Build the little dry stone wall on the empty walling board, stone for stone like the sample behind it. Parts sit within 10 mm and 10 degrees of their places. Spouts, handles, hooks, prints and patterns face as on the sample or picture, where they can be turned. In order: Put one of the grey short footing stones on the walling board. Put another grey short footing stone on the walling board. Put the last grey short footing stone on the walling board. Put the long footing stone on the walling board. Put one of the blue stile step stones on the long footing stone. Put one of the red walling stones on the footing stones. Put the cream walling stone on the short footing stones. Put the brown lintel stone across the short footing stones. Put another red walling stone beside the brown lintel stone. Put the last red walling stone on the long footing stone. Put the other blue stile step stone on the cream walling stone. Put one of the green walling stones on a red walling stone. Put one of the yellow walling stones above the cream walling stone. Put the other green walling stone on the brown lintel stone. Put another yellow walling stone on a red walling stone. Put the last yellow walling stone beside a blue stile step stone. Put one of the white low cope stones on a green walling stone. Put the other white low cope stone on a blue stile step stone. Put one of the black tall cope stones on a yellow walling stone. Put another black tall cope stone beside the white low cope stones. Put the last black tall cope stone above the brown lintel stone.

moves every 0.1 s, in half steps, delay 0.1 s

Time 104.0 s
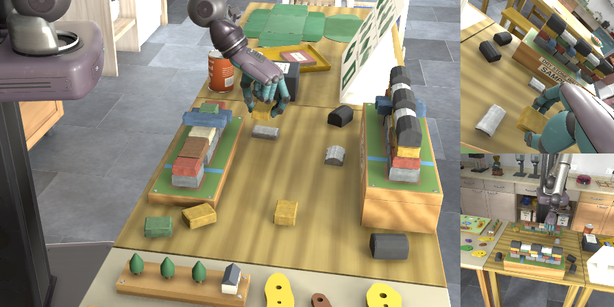C530 R513631528501600500596499473032t515523624i524570626m507570625r490541557l478542551e451500546

R371454433502488501500
R375472434500490500500r499502499
R390494441500490500500
R412510455
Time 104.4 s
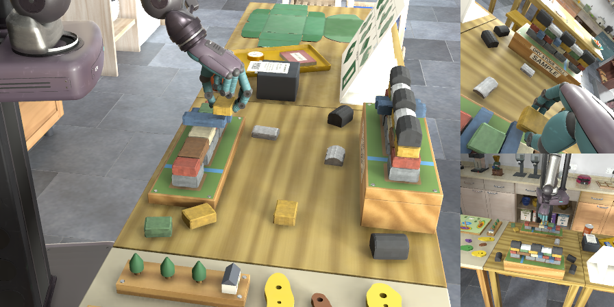C530 R493626517501600500598499479032t515523624i524570626m507570625r490543556l478542551e436493533

R436520470502494501500
R460520482
hold
hold
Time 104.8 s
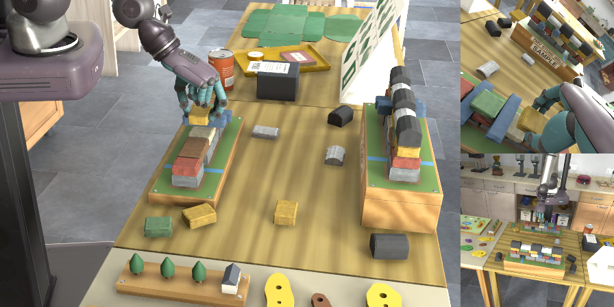C530 R485629513501600501598499482032t515523624i524570626m507570625r490543556l478542551e437493529

R498500499499500502500
hold
hold
hold
